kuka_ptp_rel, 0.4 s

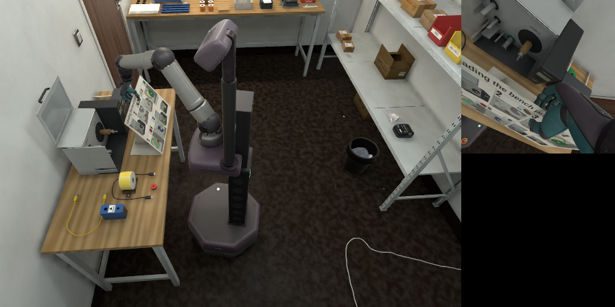R joints 21 38 -7 76 10 61 -39, 537 -216 1062, -49 -7 -87, 86 13 -50, 32, tips 16 25 123, 21 71 125, 4 73 125, -12 76 122, -27 78 109. Torso joints 744. Base. Camera -174 949 2115, 9 -63 -77, -99 -14 0

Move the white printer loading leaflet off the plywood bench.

PTP_REL {A1 0.04, A2 -0.02, A3 0.03, A4 0.52, A5 0.02, A6 -0.49, A7 -0.10}
GRIP(42.6)
